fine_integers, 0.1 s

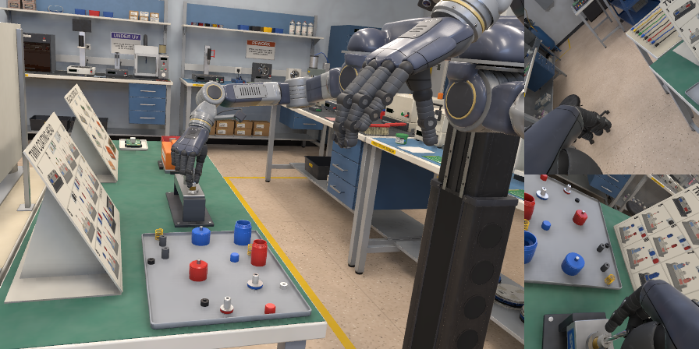R 478 -316 966, 0 0 -100, 58 82 0, 10, tips 15 29 125, 15 64 126, 7 44 71, -10 41 63, -22 39 58. L 361 380 1226, 0 0 -100, -100 0 0, 96, tips 15 12 123, 21 -106 124, 4 -106 125, -13 -107 122, -28 -104 102. Base. Camera 664 867 1314, -29 -92 -26, -96 28 8
47839,-31612,96625,-9477,-29923,30,1015,1513,2912,12463,1536,6442,12608,669,4411,7105,-1024,4081,6311,-2170,3948,5800,36138,38001,122626,22160,-22259,-61,9600,1509,1201,12308,2107,-10568,12423,400,-10622,12529,-1251,-10690,12154,-2811,-10439,10221,0,0,0

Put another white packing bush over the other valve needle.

47852,-31568,96967,-9477,-29925,41,1022,1506,2954,12463,1532,6495,12611,669,4409,7261,-1024,4080,6460,-2071,3934,5873,36122,38001,122630,22162,-22260,-72,9600,1509,1201,12308,2107,-10566,12423,400,-10620,12530,-1251,-10690,12154,-2811,-10438,10221,6,0,-1
